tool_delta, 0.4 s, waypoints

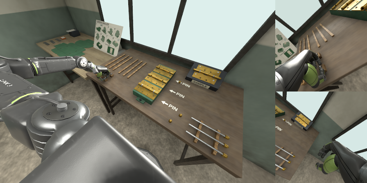R 477 201 32, 0 100 0, 60 0 80, 22, tips 15 28 124, 23 65 125, 6 65 125, -10 40 66, -21 39 59. L -248 482 532, 1 100 1, -60 1 -80, 5, tips 18 -32 107, 18 -60 108, 7 -43 69, -10 -40 61, -21 -40 55. Base. Head 37 50. Camera 1320, 0 77 64, 100 0 0

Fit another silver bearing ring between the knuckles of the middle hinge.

R500500500500500500499t500500500i500500500r500500500l501500500 L500499484500500500495t501490494i502511495m500500496r500499496l500499497 B500500500
